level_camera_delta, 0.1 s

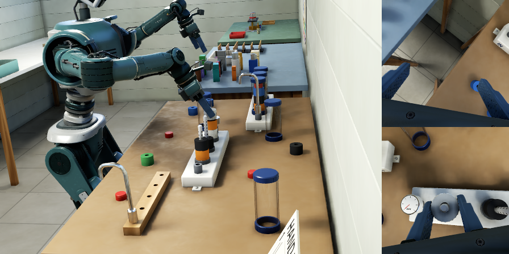R 27 454 1586, 50 86 4, 8 0 -100, 38. L 15 354 2290, 40 91 11, 26 0 -96, 110. Base. Camera 588, -2 30 95, 100 8 0

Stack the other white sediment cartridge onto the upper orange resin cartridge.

R500507500500500500490 L500500500
